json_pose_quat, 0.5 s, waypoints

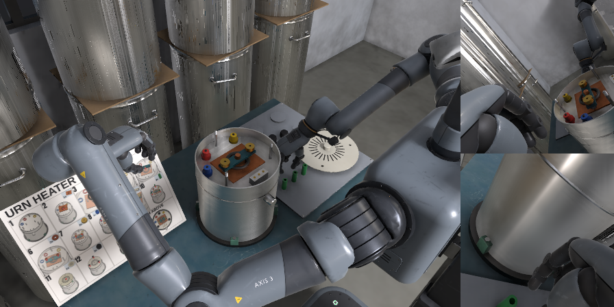R 449 -84 89, 0 -1 -100, 44 90 -1, 15, tips 17 24 124, 25 68 125, 6 44 75, -13 40 67. L 523 367 373, 10 -33 -94, -26 90 -35, 20, tips 17 -29 123, 25 -65 125, 6 -65 124, -14 -66 121. Base. Camera -51 624 991, 52 -48 -70, -67 -74 0
{"right": {"position": [0.449, -0.084, 0.089], "rotation": [0.000, -0.226, -0.974, 0.004], "gripper": 0.015, "thumb": [0.017, 0.024, 0.124], "index": [0.025, 0.068, 0.125], "middle": [0.006, 0.044, 0.075], "ring": [-0.013, 0.040, 0.067]}, "left": {"position": [0.523, 0.367, 0.373], "rotation": [0.026, -0.140, 0.974, -0.173], "gripper": 0.020, "thumb": [0.017, -0.029, 0.123], "index": [0.025, -0.065, 0.125], "middle": [0.006, -0.065, 0.124], "ring": [-0.014, -0.066, 0.121]}, "base": [0.000, 0.000, 0.000]}

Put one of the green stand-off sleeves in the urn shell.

{"right": {"position": [0.445, -0.072, 0.043], "rotation": [0.000, -0.226, -0.974, 0.003], "thumb": [0.017, 0.025, 0.124], "index": [0.025, 0.068, 0.124]}, "left": {"thumb": [0.017, -0.028, 0.124], "ring": [-0.015, -0.065, 0.121]}}
